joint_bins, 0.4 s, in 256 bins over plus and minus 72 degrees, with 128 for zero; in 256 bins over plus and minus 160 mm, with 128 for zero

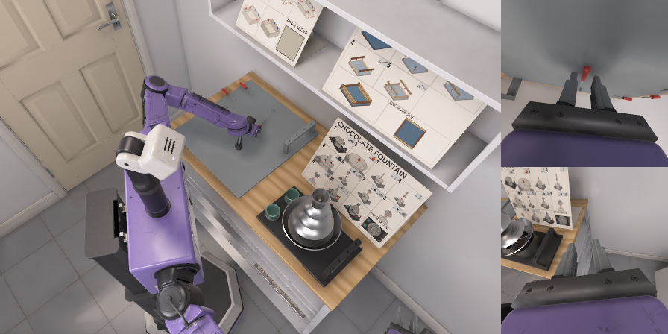R joints 111 65 64 65 136 66 -88, 660 -404 256, 55 64 -53, 76 -65 0, 31. L joints 100 96 56 125 10 77 -111, 447 490 40, 48 44 -76, -67 74 0, 28. Torso joints 779. Base. Camera 200 -490 1325, 12 52 -85, 98 -22 0

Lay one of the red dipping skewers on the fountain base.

128 128 128 128 128 128 128 85 128 127 127 126 128 126 130 76 128 128 128 128
